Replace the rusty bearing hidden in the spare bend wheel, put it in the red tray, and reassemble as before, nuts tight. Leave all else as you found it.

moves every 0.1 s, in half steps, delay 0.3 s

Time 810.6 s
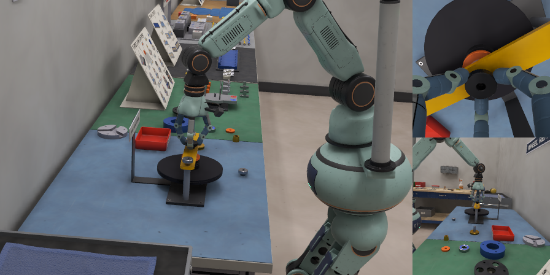C521 R499660666500600499415500447032t500476646i521512646m480512646e568548690

R500498502500392500500
R500498502502392502500
R500498502502392502500
R500498502502390500500
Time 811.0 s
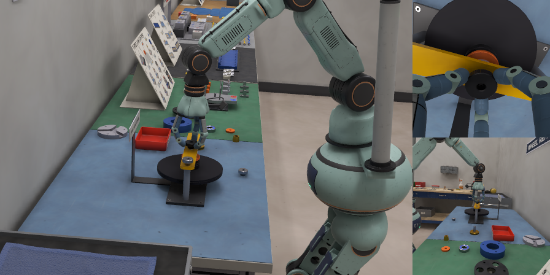C521 R500660666500600499481499402032t500476646i521513646m480512646e568548690

R500498502500392500500
R500498502500392500500
R500498502500392502500
R498498502500392502500
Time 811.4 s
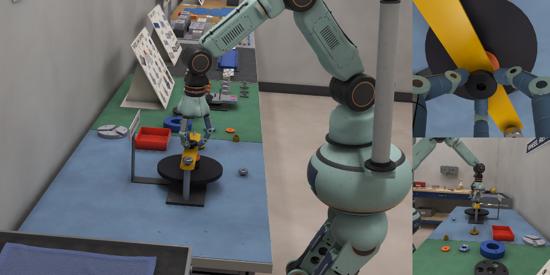C521 R500660666501600500558500419032t500476646i520513646m479512646e568548689

R498498502500402502500t500508497i491492495m512494495
R498498502500452500500t500503499i497497499m504498499
R498498500500512500500t500499500i501500500m499500500
R498498500500564500500t500497500i503502500m498501500
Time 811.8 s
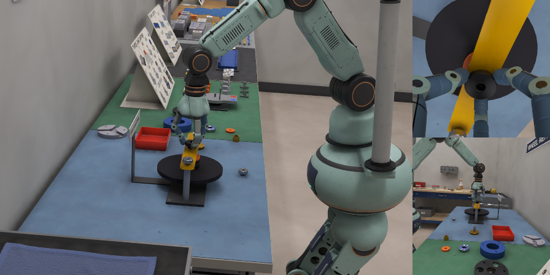C521 R500660666500600500599500485032t500476646i520513646m479512646e568548690

R500498500500594500500t500495500i504502500m496502500
R500500500500608500500t500495500i505503500m495502499
R500500500500608500500
R500500500498610500500m498501500
